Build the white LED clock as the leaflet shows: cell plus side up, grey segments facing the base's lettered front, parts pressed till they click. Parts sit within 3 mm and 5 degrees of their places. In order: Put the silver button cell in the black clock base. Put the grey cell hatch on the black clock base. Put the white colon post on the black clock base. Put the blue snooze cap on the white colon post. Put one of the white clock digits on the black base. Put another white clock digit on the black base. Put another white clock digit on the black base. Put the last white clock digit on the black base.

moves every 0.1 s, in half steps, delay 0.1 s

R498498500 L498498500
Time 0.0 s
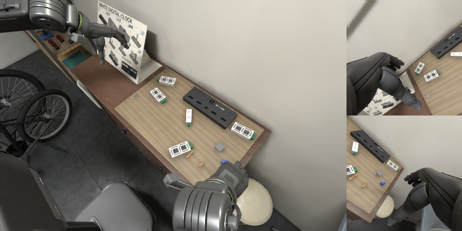C558 R517614272500600500569500572081t513490603i518589604m503590605r489590602l476588586e477566183 L441589369500600500431500428081t513510603i518411604m503410605r489410602l476412586e349551352

R498492500 L498494500
R498478500e500480502 L496480498e502482500
R496462498e500464502 L496462498e502464500
R496452498e502450502 L496450498e500452502
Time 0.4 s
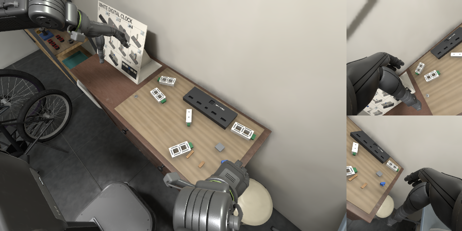C558 R517612272500600500569500572081t513490603i518589604m503590605r489590602l476588586e477565183 L442587369500600500431500428081t513510603i518411604m503410605r489410602l476412586e349551351

R496454498e502452502 L496454500e502452502
R498468500e502466502 L498468500e502466502
R498484500 L498486500
hold
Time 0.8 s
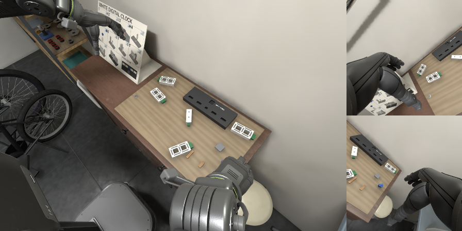C558 R517605272500600500569500572081t513490603i518589604m503590605r489590602l476588586e477557183 L441580369500600500431500428081t513510603i518411604m503410605r489410602l476412586e349543351

hold
hold
hold
B504497500
B514491499
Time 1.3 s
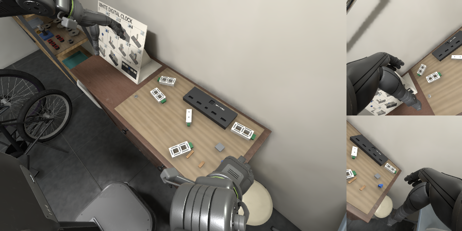C558 R517605272500600500569500572081t513490603i518589604m503590605r489590602l476588586e477557183 L441580369500600500431500428081t513510603i518411604m503410605r489410602l476412586e349542352

B527483498
B539475498
B546470498
B548469497
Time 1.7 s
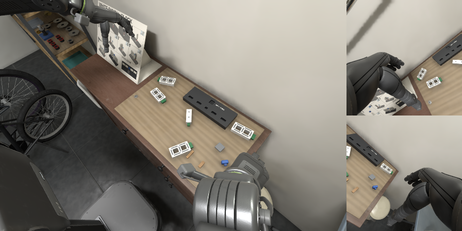C558 R528604274500600500569500572081t513490603i518589604m503590605r489590602l476588586e489556186 L452579372500600500430500428081t513510603i518411604m503410605r489410602l476412586e361542354

B545471497
B537476498
B526484499
B512493499
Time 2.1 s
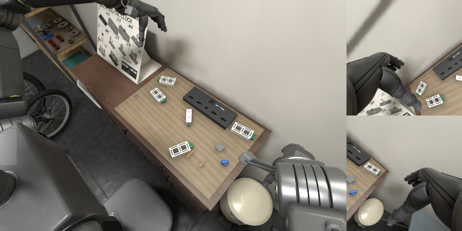C558 R552606278499600500570501571081t513490603i518589604m503590605r489590602l476588586e509557189 L477580376499600500430499429081t513510603i518411604m503410605r489410602l476412586e383542359

hold
hold
hold
hold
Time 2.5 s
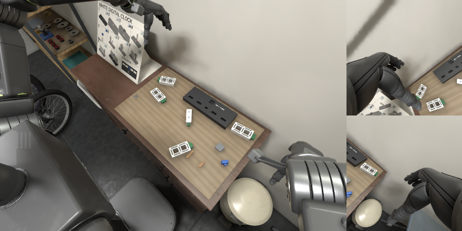C558 R553604278500600500570500571081t513490603i518589604m503590605r489590602l476588586e513557190 L478579377500600500430500429081t513510603i518411604m503410605r489410602l476412586e386542360

hold
hold
hold
hold
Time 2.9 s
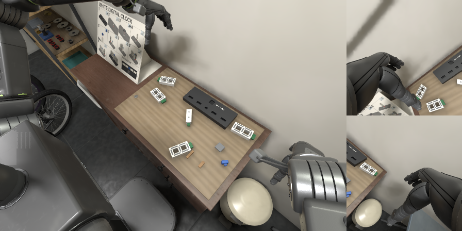C558 R554605279499600500570500571081t513490603i518589604m503590605r489590602l476588586e513557190 L480580377500600500430500429081t513510603i518411604m503410605r489410602l476412586e387542360

hold
hold
hold
Li499500500m500504500r500501500
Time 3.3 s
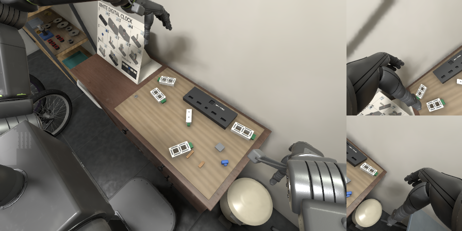C558 R554605278500600500570500571081t513490603i518589604m503590605r489590602l476588586e513557190 L479580377500600500430500429081t513510603i518411604m503410605r489410602l476412586e387542360

Li498500500m500524497r500515501l500505502
Li496500500m501545480r500540492l503528506
Li496500500m501545466r502553468l506550491
Lm501527462r502538454l506548467
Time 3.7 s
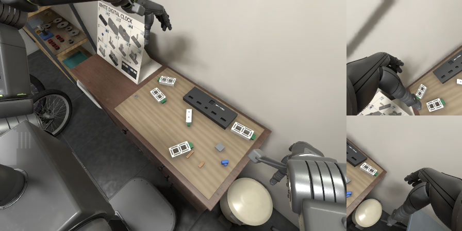C558 R554605278500600500570500571081t513490603i518589604m503590605r489590602l476588586e513557190 L479580377500600500430500429074t513510603i516411604m504436601r489428602l477421589e387542360

Lm500510476l502527462
Lm501502490l501505473
Lm501501497l501499492
Lr500500498l501500498
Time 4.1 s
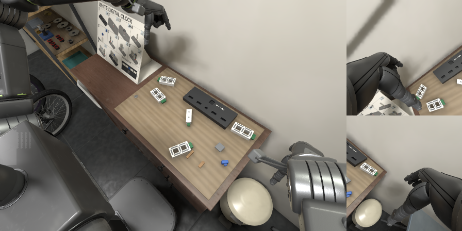C558 R554605278500600500570500571081t513490603i518589604m503590605r489590602l476588586e513557190 L479580377500600500430500429060t513511603i513412604m505463564r491466557l482468554e387542360

R500500496500502500500 Lm500500499l501500498
R507502484502506500500 Ll500499498
R516508467502512502500 Ll500500499
R525518448504516502500e494530466 Ll500500499
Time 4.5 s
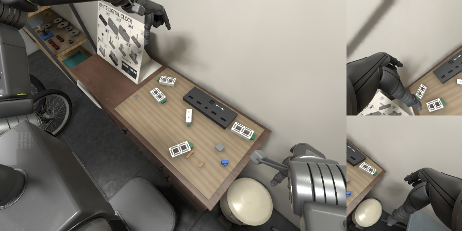C558 R555605277499600501572500570081t513490603i518589604m503590605r489590602l476588586e513557190 L479580377500600500430500429060t513511603i513412604m505464562r491466555l482467551e387542360

R532530436506522504500e493544458
R533544430509526507500
R530562432509528509500e497576454
R522578444509526513500e503590462
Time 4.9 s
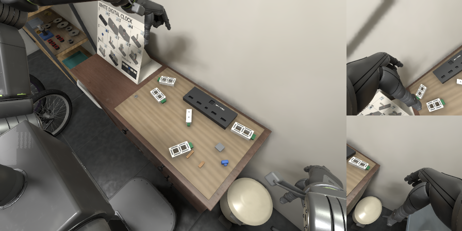C558 R560611267496600505580500560081t513490603i518589604m503590605r489590602l476588586e512565182 L479580377500600500430500429060t513511603i513412604m505464562r491466555l482468550e387542360

R512592465509522515500e510604471
R498602496507516516500e521612489
R484604529505508514500e535610512
R470600564503498512500e542608533
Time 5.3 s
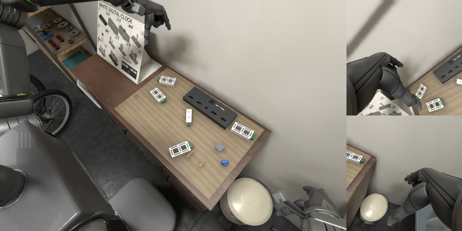C558 R563627262488599512587504550081t513490603i518589604m503590605r489590602l476588586e513581177 L479580377500600500430500429060t513511603i513412604m505464562r491466555l482468550e387542360

R460586591501490508500e550594555 Le504500500
R453570607498486502500e555576572
R448548616496480494500e556550586
R447532614491478489500e554528593
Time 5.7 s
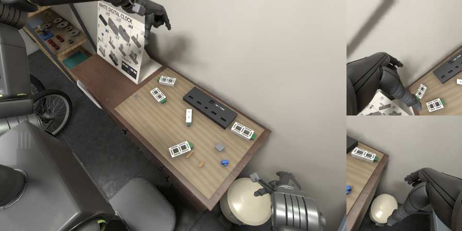C558 R556642277483598512584508554081t513490603i518589604m503590605r489590602l476588586e520598184 L480580377500600500430500429060t513511603i513412604m505464562r491466555l482468550e387542360

R451518604491478485500e546512587
R458508589491480481500e540494584
R465500573491482481500e531488570
R474496554493486480500e524478559
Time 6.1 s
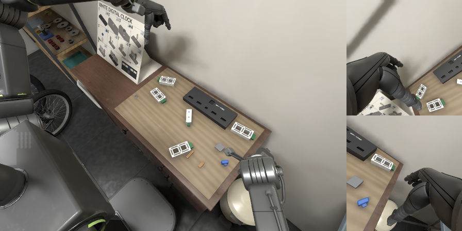C558 R548646294491600504577504564081t513490603i518589604m503590605r489590602l476588586e529601199 L479580377500600500430500429060t513511603i513412604m505464562r491466555l482468550e387542360

R480494537493490484500e517480545
R488494523
R493496513498496494500
hold
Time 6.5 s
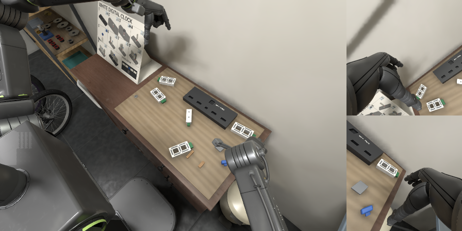C558 R546645300499600500573501568081t513490603i518589604m503590605r489590602l476588586e532598208 L479580377500600500430500429060t513511603i513412604m505464562r491466555l482468550e387543360

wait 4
R498498498
R496496498
hold
hold
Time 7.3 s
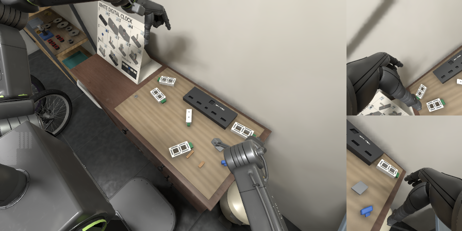C558 R546645301500600500573500569081t513490603i518589604m503590605r489590602l476588586e532598208 L479580377500600500430500429060t513511603i513412604m505464562r491466555l482468550e387543360

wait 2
Ri499500500m500496500r500499500
Ri498500500m500476497r500485501l500495502
Ri496500500m501455480r500459492l503472506
Ri496500500m501455466r502447467l506450491
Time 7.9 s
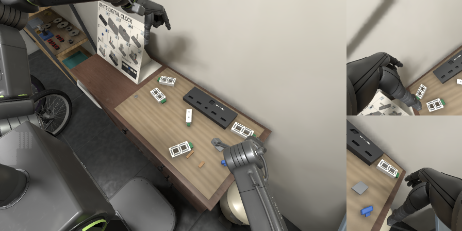C558 R546645301500600500573500569079t513490603i516589604m503574604r489581603l477584588e532598208 L479580377500600500430500429060t513511603i513412604m505464562r491466555l482468550e387543360

Rm501473462r502463457l506452467
Rr502485464l502473462
Rl501495473
Rl500501492
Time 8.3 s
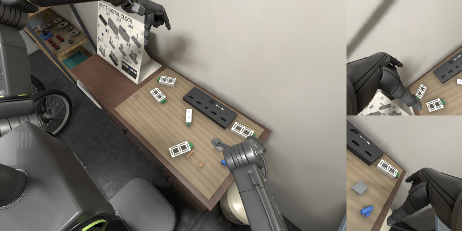C558 R546645301500600500573500569061t513489603i513588604m505537564r491534560l482531557e532598208 L479580377500600500430500429060t513511603i513412604m505464562r491466555l482468550e387543360

R496500500t500502501i500498501r500500497l501501496 L496502500t500498501i500502501
R487512509t500507501i500493499 L484524503500508500500t500493501i500507499
R475526522t500510498i500488494r500500499 L470550506500520500500t500490499i500512494
R460544537t500512494i500487489 L453582511500530500500t500488494i500513489e443544540
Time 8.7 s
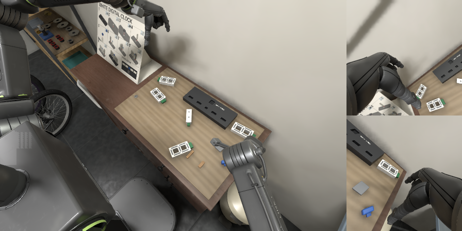C558 R545646301500600500573500569054t513493604i513582605m505537563r492534555l482533550e532598209 L478582377500600500428500430054t513507604i513418605m505464562r491466555l482468550e386543361

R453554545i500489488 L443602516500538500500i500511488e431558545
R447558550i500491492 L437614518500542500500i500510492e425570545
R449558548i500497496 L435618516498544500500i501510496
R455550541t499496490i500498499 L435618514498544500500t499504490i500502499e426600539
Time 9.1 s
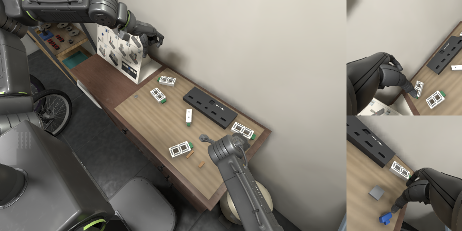C558 R537655309500600499573500569031t513509607i513567592m505537563r492534556l483533550e534601217 L469599380500600501415500448030t513492607i513434592m505464562r491466555l482468550e375552368

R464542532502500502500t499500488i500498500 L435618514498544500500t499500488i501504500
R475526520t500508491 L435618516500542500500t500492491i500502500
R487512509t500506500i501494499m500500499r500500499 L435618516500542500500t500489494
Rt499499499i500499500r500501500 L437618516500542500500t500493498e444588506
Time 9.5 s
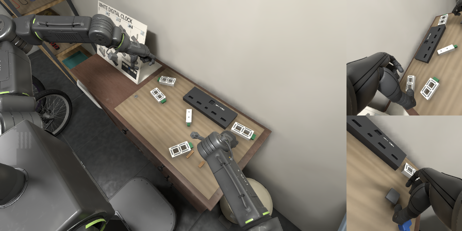C558 R531662315499600500573500569028t513510592i513565591m505537563r492534556l483533550e534606225 L458620383500600500404500472026t513489592i514439591m505464562r491466555l482468550e362569373

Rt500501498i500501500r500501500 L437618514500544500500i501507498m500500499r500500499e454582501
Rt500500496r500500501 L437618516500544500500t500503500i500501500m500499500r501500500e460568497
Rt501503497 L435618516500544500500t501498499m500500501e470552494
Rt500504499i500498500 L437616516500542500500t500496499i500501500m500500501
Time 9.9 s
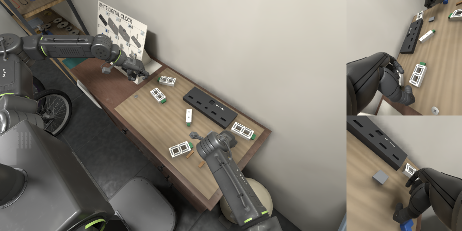C558 R531662315499600500573500569027t513512591i513564591m505537562r492534556l483533550e534606225 L447641386500600500400500498021t513486591i514442591m505463562r492466555l482468550e353583373

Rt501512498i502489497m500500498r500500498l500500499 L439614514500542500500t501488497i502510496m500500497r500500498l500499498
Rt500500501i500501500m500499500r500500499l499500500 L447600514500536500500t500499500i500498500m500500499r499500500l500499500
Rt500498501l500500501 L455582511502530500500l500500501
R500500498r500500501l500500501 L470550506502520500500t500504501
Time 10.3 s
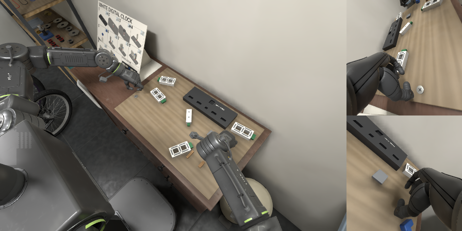C558 R531662315499600500573500569019t514517590i514560590m505537561r492534555l482533550e534606225 L437660388500600499402500521013t514479590i515444590m505463561r492466554l482467549e349591372

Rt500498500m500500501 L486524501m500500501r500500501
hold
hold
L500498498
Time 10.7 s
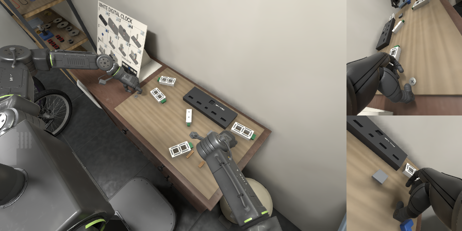C558 R531662315499600500573500569024t514514591i513565591m505536563r492534556l482533551e534606225 L435665389500600500404500528018t514482590i514439591m505463562r492466556l482467550e349593372

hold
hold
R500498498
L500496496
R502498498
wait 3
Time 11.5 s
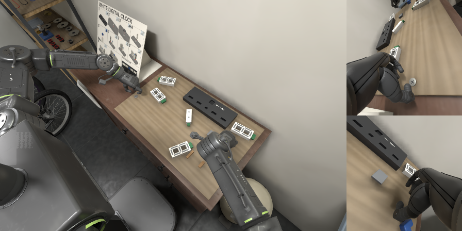C558 R531662315499600500573500569024t514514591i513565591m505536563r492534556l482533551e534606225 L435665389500600500404500527018t514482590i514439591m505463562r492466556l482467550e349593372

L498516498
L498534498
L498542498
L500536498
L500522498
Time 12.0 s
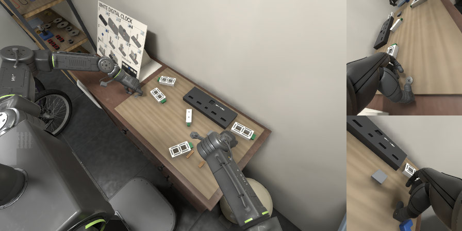C558 R531662315499600500573500569024t514514591i513565591m505536563r492534556l482533551e534606225 L435669389500600500404500528018t514482590i514439591m505463562r492466556l482467550e350594373

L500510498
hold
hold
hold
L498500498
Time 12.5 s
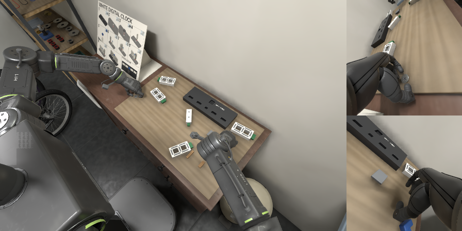C558 R531662315499600500573500569024t514514591i513565591m505536563r492534556l482533551e534606225 L435672389500600500404500527018t514482590i514439591m505463562r492466556l482467550e351595373

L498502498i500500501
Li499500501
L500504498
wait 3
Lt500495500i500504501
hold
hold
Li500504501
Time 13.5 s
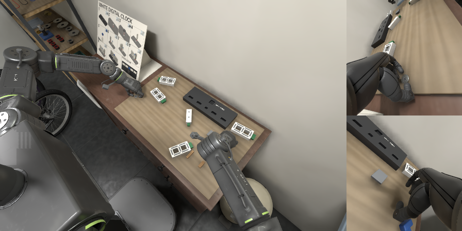C558 R531662315499600500573500569024t514514591i513565591m505536563r492534556l482533551e534606225 L435672389500600500404500527014t514479590i514442591m505463562r492466556l482467550e352595374

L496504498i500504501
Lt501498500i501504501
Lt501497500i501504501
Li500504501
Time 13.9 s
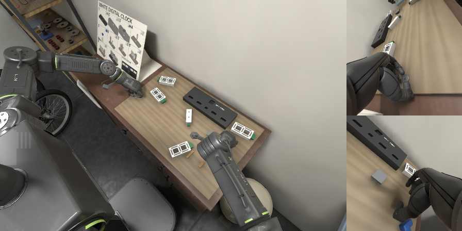C558 R531662315499600500573500569024t514514591i513565591m505536563r492534556l482533551e534606225 L435672389500600500404500527009t514477590i515446591m505463562r492466556l482467550e352595374

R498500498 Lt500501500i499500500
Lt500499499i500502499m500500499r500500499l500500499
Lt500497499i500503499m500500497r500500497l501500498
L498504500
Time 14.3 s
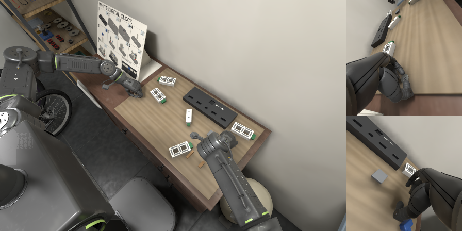C558 R531662315499600500573500569024t514514591i513565591m505536563r492534556l482533551e534606225 L435672389500600500404500527008t514476590i515447590m505463562r492466555l482467550e352595374

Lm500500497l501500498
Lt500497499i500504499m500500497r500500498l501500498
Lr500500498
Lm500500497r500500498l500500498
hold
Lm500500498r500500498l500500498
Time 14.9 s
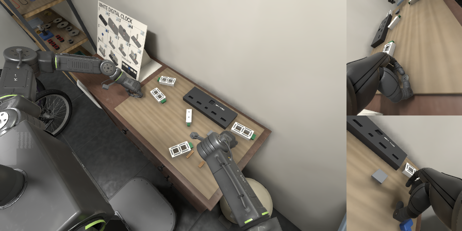C558 R531662315499600500573500569024t514514591i513565591m505536563r492534556l482533551e534606225 L435672389500600500404500528008t514475590i515447591m505463556r492466551l483467546e352595374

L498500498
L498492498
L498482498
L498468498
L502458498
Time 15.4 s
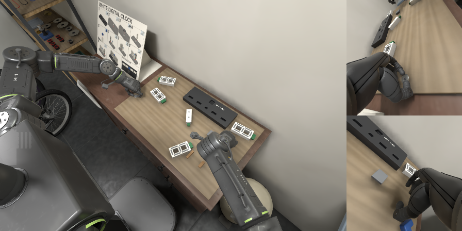C558 R531662315499600500573500569024t514514591i513565591m505536563r492534556l482533551e534606225 L435671389500600500404500527007t514475590i515447591m505463555r492467549l482467545e351595373

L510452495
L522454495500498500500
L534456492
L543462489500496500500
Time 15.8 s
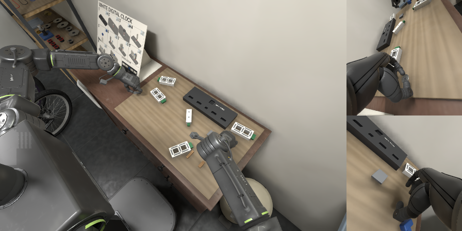C558 R531662315499600500573500569024t514514591i513565591m505536563r492534556l482533551e534606225 L437663389500600500404500527007t514475590i515447591m505463555r492467549l482467545e350593373

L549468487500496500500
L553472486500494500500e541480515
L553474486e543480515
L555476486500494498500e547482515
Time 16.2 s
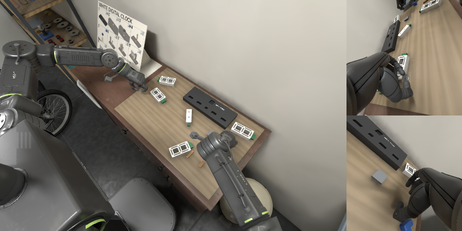C558 R531662315499600500573500569024t514514591i513565591m505536563r492534556l482533551e534606225 L445658387500600500403500524007t514475590i515447591m505463555r492467549l482467545e355591375

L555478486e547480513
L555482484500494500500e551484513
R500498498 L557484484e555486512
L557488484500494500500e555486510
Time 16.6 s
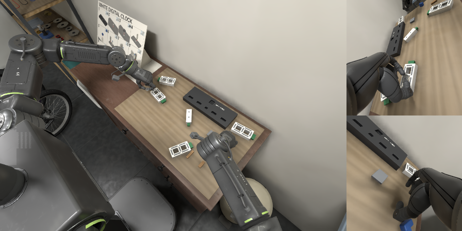C558 R531662315499600500573500569024t514514591i513565591m505536563r492534556l482533551e534606225 L455655385500600500402500522007t514475590i515447591m505463555r492467549l482467545e363587377

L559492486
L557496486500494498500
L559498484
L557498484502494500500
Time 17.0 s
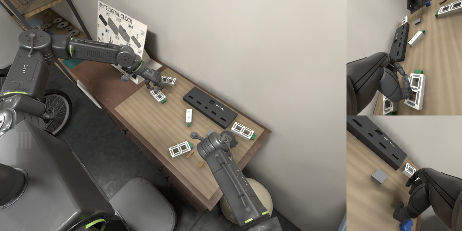C558 R531662315499600500573500569024t514514591i513565591m505536563r492534556l482533551e534606225 L466653383500600499402500519007t514475590i515447591m505463555r492467549l482467545e373585379

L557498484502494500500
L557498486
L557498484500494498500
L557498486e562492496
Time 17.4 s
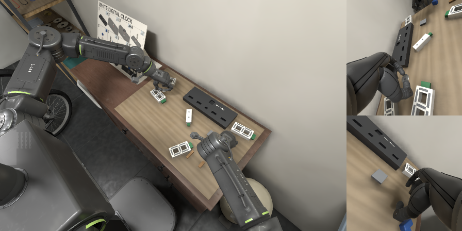C558 R531662315499600500573500569024t514514591i513565591m505536563r492534556l482533551e534606225 L476653380500600500401500516007t514475590i515447591m505463555r492467549l482467545e382584380

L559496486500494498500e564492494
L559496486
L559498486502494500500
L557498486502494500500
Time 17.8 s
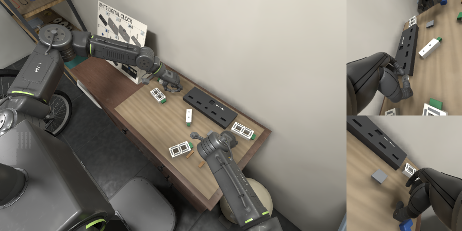C558 R531662315499600500573500569024t514514591i513565591m505536563r492534556l482533551e534606225 L486653378500600499401500513007t514475590i515447591m505463555r492467549l482467545e393583379

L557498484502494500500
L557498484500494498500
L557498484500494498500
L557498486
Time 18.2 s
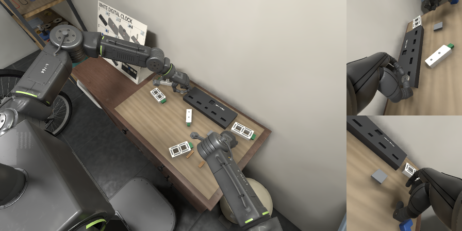C558 R531662315499600500573500569024t514514591i513565591m505536563r492534556l482533551e534606225 L497653376500600500400500509007t514475590i515448591m505463555r492467549l482467545e403583377

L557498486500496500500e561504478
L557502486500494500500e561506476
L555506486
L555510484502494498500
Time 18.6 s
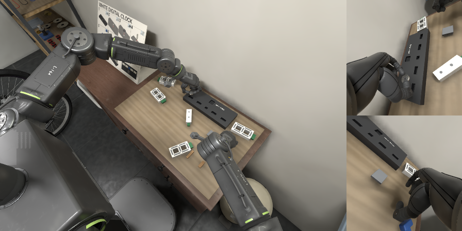C558 R531662315499600500573500569024t514514591i513565591m505536563r492534556l482533551e534606225 L507653374499600499400499506007t514475590i515448591m505463555r492467549l482467545e413584374

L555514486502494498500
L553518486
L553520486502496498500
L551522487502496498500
